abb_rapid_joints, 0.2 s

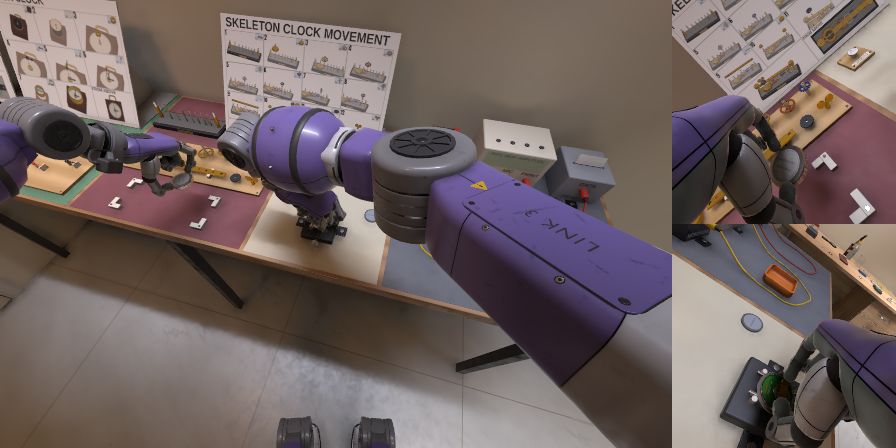R joints 97 -15 -98 43 -107 113 -11, 481 35 832, -1 -2 -100, -32 -95 2, 11, tips 17 28 107, 18 65 108, 6 44 66, -10 41 58. L joints 92 70 -81 94 81 -41 0, 544 329 888, 0 0 -100, -91 42 0, 24, tips 16 -20 107, 17 -73 108, 6 -45 63, -10 -43 56. Torso joints 436. Base. Camera 155 0 1307, 56 0 -83, 0 -100 0
T_ROB_R: MoveAbsJ [97.1,-15.2,-98.1,42.8,-107.3,112.8,-11.1], vmax, fine, tool0;
T_ROB_R: g_MoveTo 11.1;
T_ROB_R: Set_thumb [17.4,28.1,107.0];
T_ROB_R: Set_index [17.9,64.7,107.9];
T_ROB_R: Set_middle [6.3,43.7,66.1];
T_ROB_R: Set_ring [-10.0,41.0,58.2];
T_ROB_L: MoveAbsJ [91.9,69.7,-81.1,93.8,80.8,-40.6,0.0], vmax, fine, tool0;
T_ROB_L: g_MoveTo 24.1;
T_ROB_L: Set_thumb [16.0,-19.8,106.7];
T_ROB_L: Set_index [16.8,-73.1,107.7];
T_ROB_L: Set_middle [6.3,-44.7,63.1];
T_ROB_L: Set_ring [-10.1,-42.7,56.2];
Set_torso [436.0];
Set_base [0.0,0.0,0.0];

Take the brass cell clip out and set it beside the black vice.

T_ROB_R: MoveAbsJ [97.4,-14.8,-97.8,43.9,-107.0,113.3,-10.6], vmax, fine, tool0;
T_ROB_R: g_MoveTo 0.0;
T_ROB_R: Set_thumb [18.4,39.1,101.9];
T_ROB_R: Set_index [19.5,54.2,103.0];
T_ROB_R: Set_middle [6.3,43.6,64.1];
T_ROB_R: Set_ring [-10.0,41.8,56.3];
T_ROB_L: g_MoveTo 9.2;
T_ROB_L: Set_thumb [16.3,-24.7,105.1];
T_ROB_L: Set_index [17.7,-67.7,105.9];
T_ROB_L: Set_middle [6.3,-44.7,63.0];
T_ROB_L: Set_ring [-10.1,-42.8,56.1];
